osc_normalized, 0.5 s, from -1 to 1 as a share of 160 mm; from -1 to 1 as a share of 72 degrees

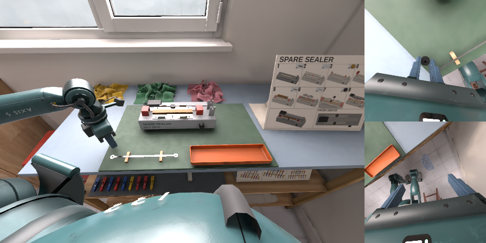R 337 -341 305, 0 1 -100, 0 -100 -1, 110. L 300 361 42, 1 0 -100, -53 -85 0, 22. Base. Head 18 45. Camera 107 25 436, 67 22 -71, 31 -95 0

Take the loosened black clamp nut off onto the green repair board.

[0.000, 0.000, 0.000, 0.000, 0.000, 0.000, -1.00, -0.010, 0.011, -0.055, -0.004, -0.001, -0.024, 1.00, 0.000, 0.000, 0.000, 0.000, 0.000]
